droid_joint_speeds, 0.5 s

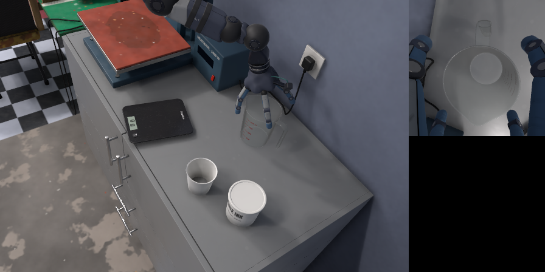R joints -46 26 58 0 -66 166, 362 376 157, 22 23 -95, -47 -83 -31, 150, tips 0 -86 147, 85 0 146, 0 86 146, -85 0 146. Torso joints 616. Base. Camera 884 -286 955, -49 41 -77, 54 84 10

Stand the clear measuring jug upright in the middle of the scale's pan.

[0.00, 0.12, -0.48, 0.00, 0.36, 0.00, 0.00, 0.000, 0.000, 0.000, 0.000, 0.000, 0.000, 0.000, 0.000, 0.000, 0.000, 0.000, 0.000, 0.000, 0.000, 0.000, 0.000]
